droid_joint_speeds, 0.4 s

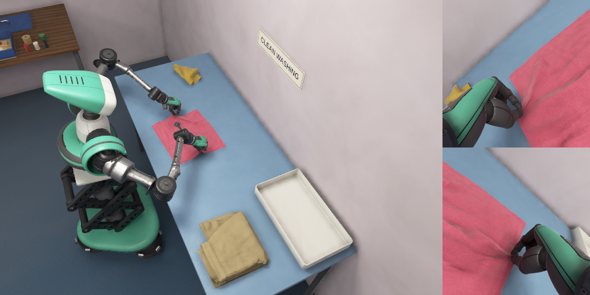R joints 76 49 -77 113 41 -72 62, 544 -127 844, 1 0 -100, 100 7 1, 0, tips 12 44 123, 17 53 124, 7 45 62, -10 43 56, -22 42 51. L joints 114 58 -120 121 48 -60 82, 516 193 846, 1 0 -100, -100 -7 -1, 0, tips 15 -39 124, 17 -52 125, 6 -45 63, -10 -43 56, -22 -42 51. Torso joints 205. Base. Camera 124 -1248 2320, 28 57 -77, 91 -42 2

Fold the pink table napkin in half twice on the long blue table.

[-0.07, -0.01, -0.03, -0.04, -0.09, 0.06, 0.03, 1.00, 0.000, 0.000, 0.000, 0.000, 0.000, 0.000, 0.000, 0.000, 0.000, 0.000, 0.000, 0.000, 0.000, 0.000, 0.000, -0.04, -0.05, -0.09, -0.03, -0.11, 0.07, 0.11, 1.00, 0.000, 0.000, 0.000, 0.000, 0.000, 0.000, 0.000, 0.000, 0.000, 0.000, 0.000, 0.000, 0.000, 0.000, 0.000, -0.001, 0.000, 0.000, 0.000]
